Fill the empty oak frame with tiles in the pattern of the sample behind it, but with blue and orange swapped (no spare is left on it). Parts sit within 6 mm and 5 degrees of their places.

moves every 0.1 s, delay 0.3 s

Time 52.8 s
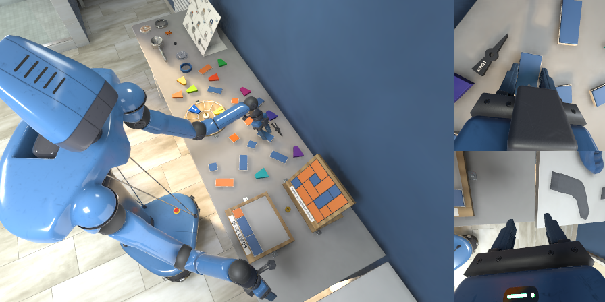C560 R528798269546587483554457427059e445800299 L546835471543585469442500419046e450798454

L489493449500484500500
L489497448499484500500
L489499448499484500500
L488500449500484500500
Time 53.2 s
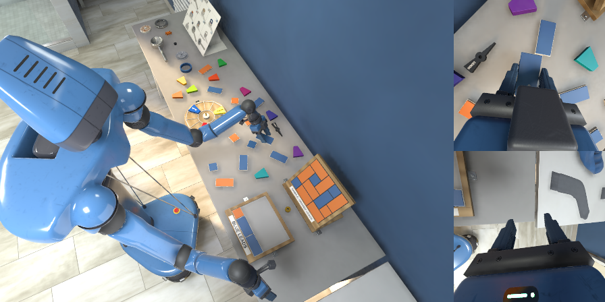C560 R528798269546587483554457427059e445800299 L543824456547585476454500411046e445804445

L487500449500484500500
L488500449499484500500
L488499449499484500500
L488499449500484500500
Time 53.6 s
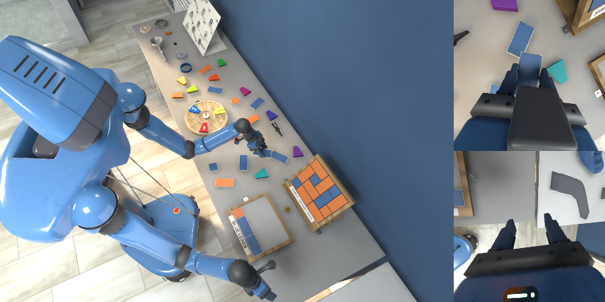C560 R528798269546587483554457427059e445800299 L537823430552585490480500402046e435812429

L487500448500484500500
L487500448499484500500
L487500449499484500500
L487500450500484500500
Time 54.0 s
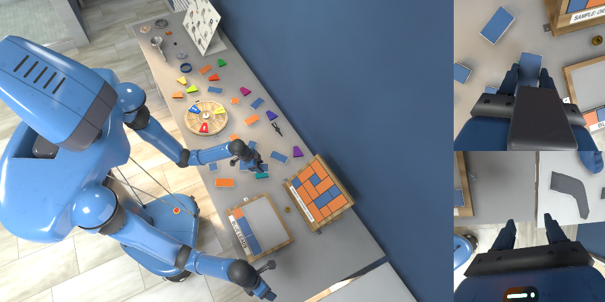C560 R528798269546587483554457427059e445800299 L532823408553585503505500400046e432813418

L488501451500485500500
L488503453499486500500
L489508457499490500500
L490512462499494500500
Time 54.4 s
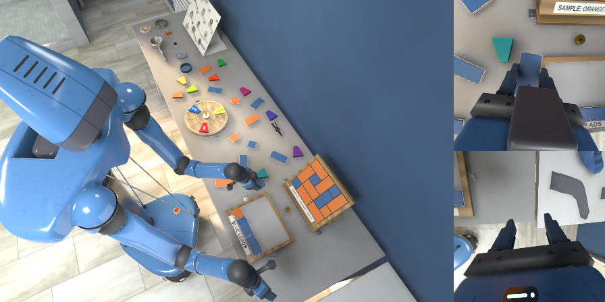C560 R528798269546587483554457427059e445800299 L526823388551585514527500404046e432811410

L493515474
L497515487500499500500
L499510496
L500504500
